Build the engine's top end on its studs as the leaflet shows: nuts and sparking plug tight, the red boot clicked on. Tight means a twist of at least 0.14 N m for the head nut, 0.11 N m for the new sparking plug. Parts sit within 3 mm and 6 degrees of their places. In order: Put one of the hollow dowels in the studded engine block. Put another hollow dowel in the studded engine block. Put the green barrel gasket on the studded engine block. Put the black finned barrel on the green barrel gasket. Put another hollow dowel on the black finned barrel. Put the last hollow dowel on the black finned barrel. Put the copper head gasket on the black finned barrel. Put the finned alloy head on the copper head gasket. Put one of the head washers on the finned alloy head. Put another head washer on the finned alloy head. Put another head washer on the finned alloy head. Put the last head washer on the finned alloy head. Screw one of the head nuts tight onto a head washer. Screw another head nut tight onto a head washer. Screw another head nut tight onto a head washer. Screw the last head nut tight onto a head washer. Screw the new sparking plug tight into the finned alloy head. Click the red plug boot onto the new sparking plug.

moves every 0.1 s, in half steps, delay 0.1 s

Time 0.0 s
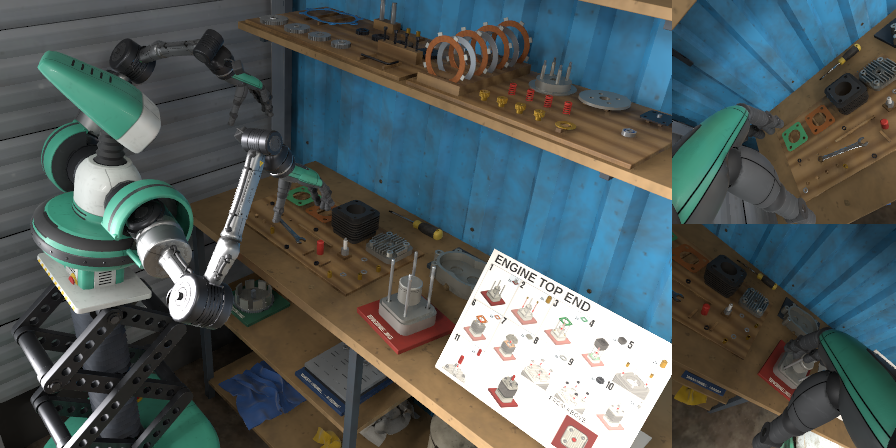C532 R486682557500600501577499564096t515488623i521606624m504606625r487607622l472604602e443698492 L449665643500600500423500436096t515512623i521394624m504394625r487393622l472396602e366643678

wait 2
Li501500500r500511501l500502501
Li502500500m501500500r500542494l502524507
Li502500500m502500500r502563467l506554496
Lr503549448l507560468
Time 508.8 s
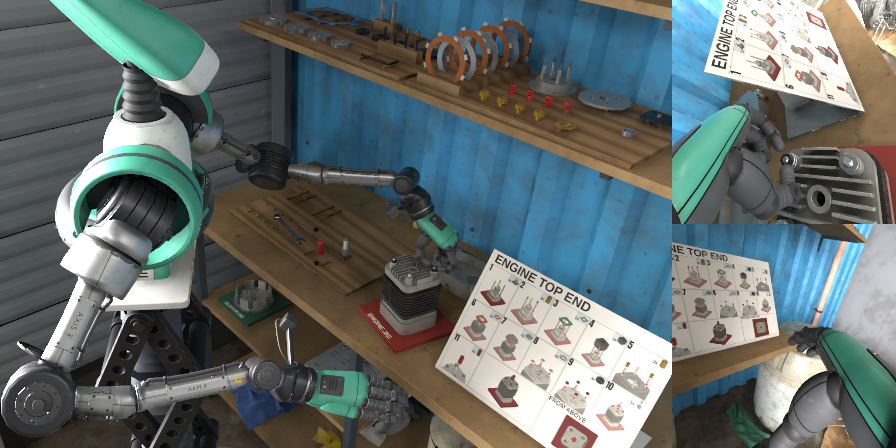C532 R524720456547581536588460474096t515479618i521615619m504616620r488616616l472611597e402681413 L566718556501600501415500553008t518469606i518436608m506456574r490460564l478461559e467676596

Lr500500502l500500501
L500490500
L500478500t499501500
L498474504498496501500t499503500i499498499
L492482512498490501500
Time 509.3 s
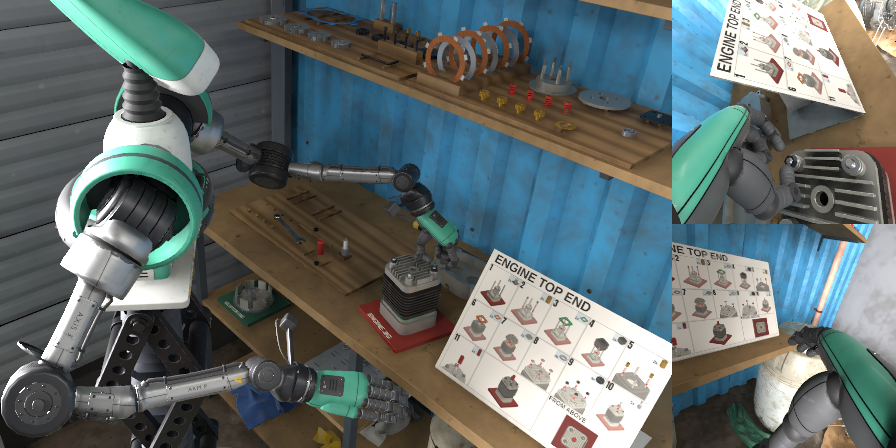C532 R524720456547581536588460474096t515479618i521615619m504616620r488616616l472611597e402681413 L566716556501600500415500552009t518470606i518436608m506456574r490460565l478461560e467676596

L481488527500476500500
L467488541500462500500
L455488559500446500500
L446490572500434500500
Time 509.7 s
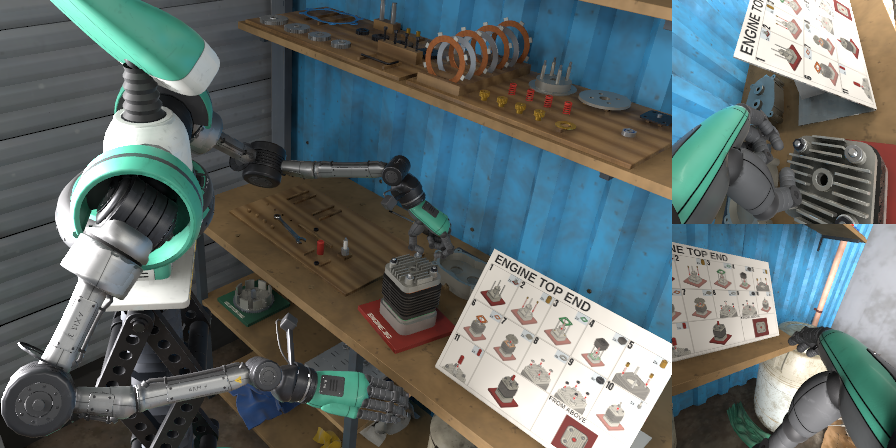C532 R525720456547581536588460474096t515479618i521615619m504616620r488616616l472611597e402681413 L561713563500600500406500533012t517472606i517434607m506456574r490460565l478461560e462678601

L438498579500426500500
L438508581501424502500
L438520581501422502500
L438528581501422502500
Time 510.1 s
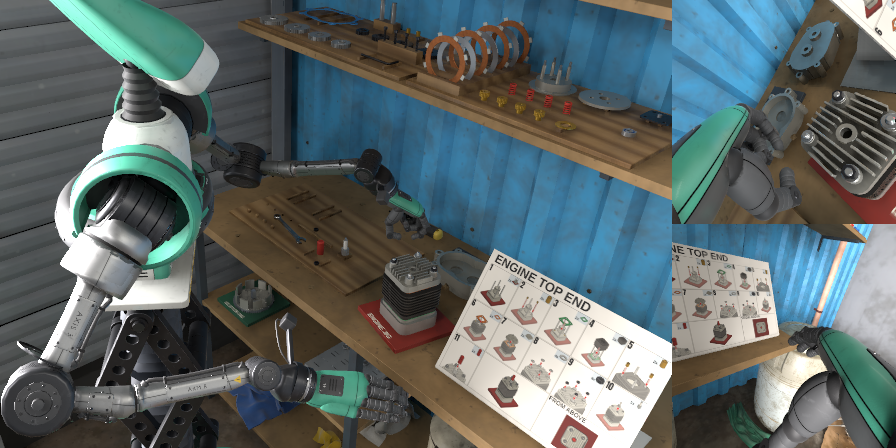C532 R524720456547581536588460474096t515479618i521615619m504616620r488616616l472611597e402681413 L547714582500600499403500474012t517472606i517434607m506456574r490460565l478461560e447684610

L436536583503422500500
L438538584503422500500
L438540584501422502500
L436540583501424502500
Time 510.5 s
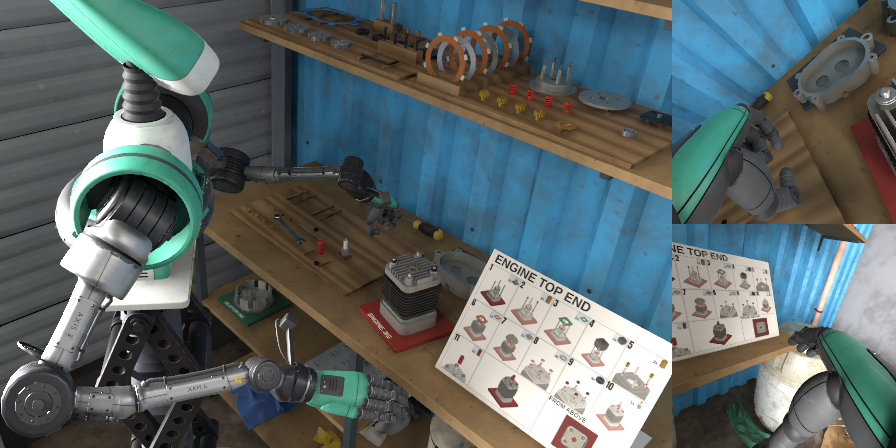C532 R524720456547581536588460474096t515479618i521615619m504616620r488616616l472611597e402681413 L536721597501600500427500431012t517472606i517434607m506456574r490460565l478461560e439688610

L436542583501424502500e475512495
L436542583501422502500e481512493
L436542583501422502500e487512488
L436542583501422502500e491512487
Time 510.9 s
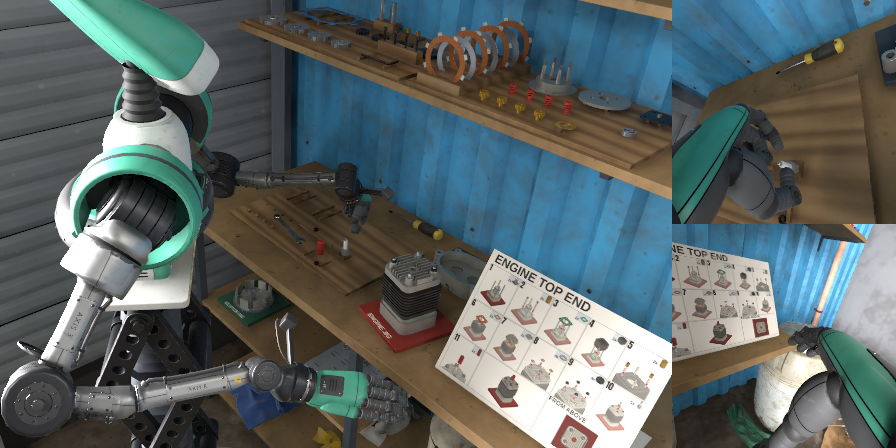C532 R524720456547581536588460474096t515479618i521615619m504616620r488616616l472611597e402681413 L521730617501600499482499402012t517472606i517434607m506456574r490460565l478461560e432692609

L436540583501422502500
L436540583501422502500
L436542583501422502500
L436542583501422502500
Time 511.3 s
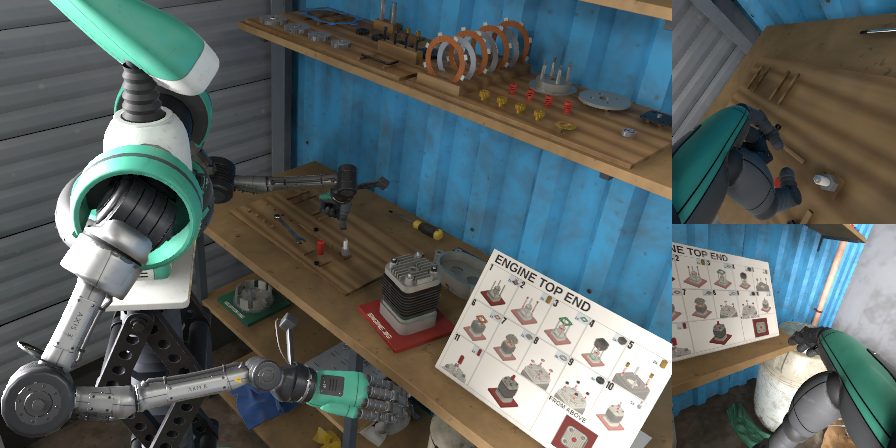C532 R524720456547581536588460474096t515479618i521615619m504616620r488616616l472611597e402681413 L510737632501600500531500405012t517472606i517434607m506456574r490460565l478461560e431693607

L438542579500424500500
L441542576500428500500
L449540567501438502500
L460538552501452502500
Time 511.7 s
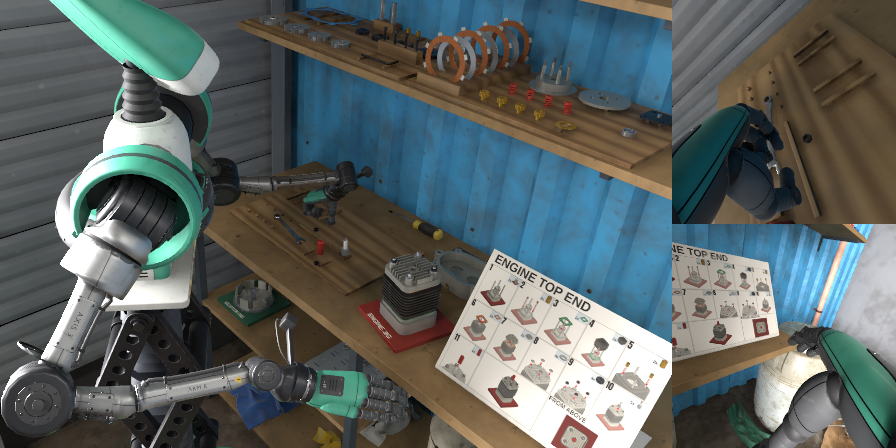C532 R524720456547581536588460474096t515479618i521615619m504616620r488616616l472611597e402681413 L496747651500600500578500438012t517472606i517434607m506456574r490460565l478461560e436693605

L473530533500468500500
L486522517500482500500
L494512505
hold
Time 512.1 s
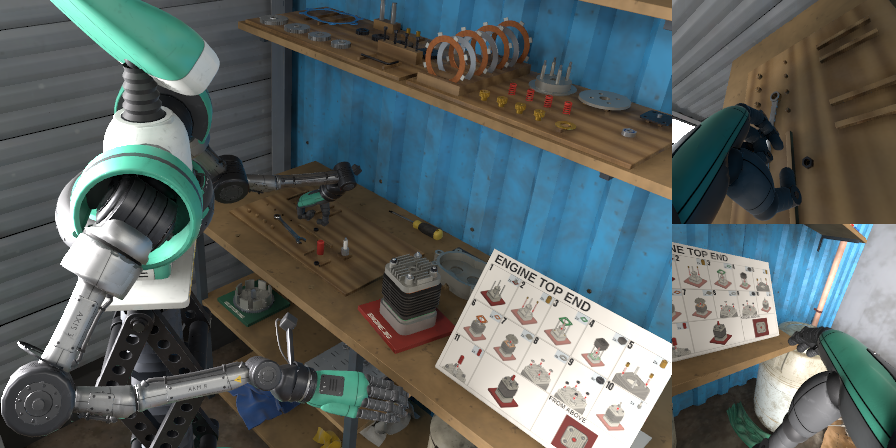C532 R524720456547581536588460474096t515479618i521615619m504616620r488616616l472611597e402681413 L492752655500600500587500451012t517472606i517434607m506456574r490460565l478461560e439691605

hold
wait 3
L501500502
hold
hold
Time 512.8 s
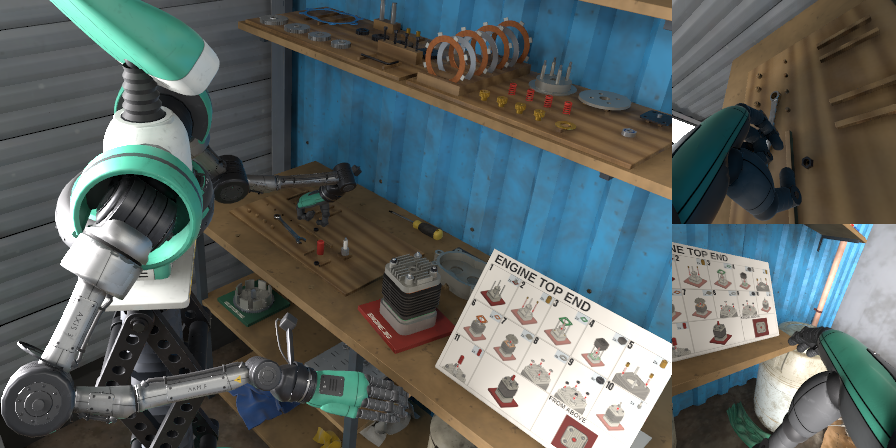C532 R524720456547581536588460474096t515479618i521615619m504616620r488616616l472611597e402681413 L492753655500600500587500451012t517472606i517434607m506456574r490460565l478461560e439691605

L501500502
L504508505
L506516508500502500500
L508526509500504500500
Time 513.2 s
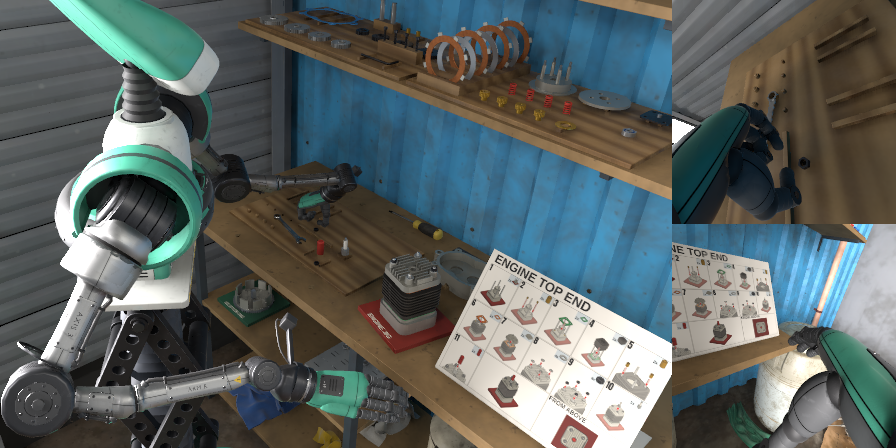C532 R524720456547581536588460474096t515479618i521615619m504616620r488616616l472611597e402681413 L493754656500600500587500451012t517472606i517434607m506456574r490460565l478461560e440691605

L509532511500504500500
L505528506
L503520503
hold
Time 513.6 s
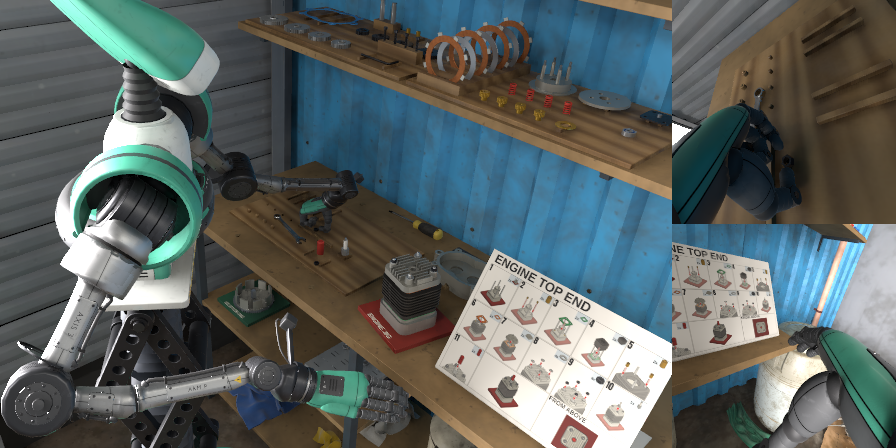C532 R524720456547581536588460474096t515479618i521615619m504616620r488616616l472611597e402681413 L494760658500600500586500449012t517472606i517434607m506456574r490460565l478461560e444689605

hold
hold
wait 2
L500502500
hold
